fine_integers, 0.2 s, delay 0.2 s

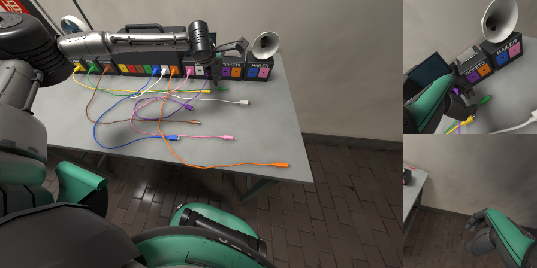R 394 -385 360, 1 1 -100, 96 -27 0, 24, tips 15 27 124, 24 66 125, 6 66 125, -10 40 66, -21 39 59. L 617 164 48, 7 -8 -99, -98 -19 -6, 18, tips 15 -30 125, 24 -63 126, 6 -63 125, -10 -40 66, -21 -39 60. Base. Head 21 46. Camera 162 29 387, 48 25 -84, 35 -93 -8
39412,-38548,35956,-24975,-18968,-182,2367,1516,2725,12430,2373,6554,12485,627,6630,12509,-976,4022,6602,-2126,3915,5941,61717,16352,4813,24042,-19972,1616,1823,1480,-3019,12460,2369,-6338,12557,625,-6345,12516,-974,-4014,6581,-2149,-3924,5997,0,0,0,3706,8008

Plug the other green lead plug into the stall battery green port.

39424,-38565,35944,-24973,-18967,-182,2387,1521,2683,12398,2378,6590,12469,634,6702,12480,-979,3994,6560,-2097,3908,5930,61955,14593,1387,24870,-18826,1607,1822,1453,-3038,12454,2340,-6325,12595,649,-6342,12562,-980,-4041,6668,-2104,-3846,5926,3,14,0,3694,8008
